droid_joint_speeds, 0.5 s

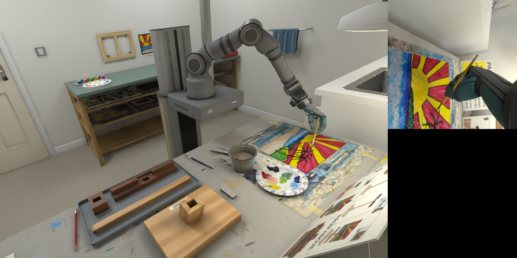R joints -30 57 14 93 71 -35 -90, 505 277 60, 26 -39 -88, 83 55 0, 0, tips 13 35 105, 17 45 105, 3 46 106. Torso joints 585. Base. Camera 895 -626 551, -74 50 -45, 59 80 -10

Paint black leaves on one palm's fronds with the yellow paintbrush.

[0.02, 0.02, -0.01, -0.08, 0.06, 0.03, -0.09, 1.00, 0.000, 0.000, 0.000, 0.000, 0.000, 0.000, 0.000, 0.000, 0.000, 0.000, 0.000, 0.000, 0.000]
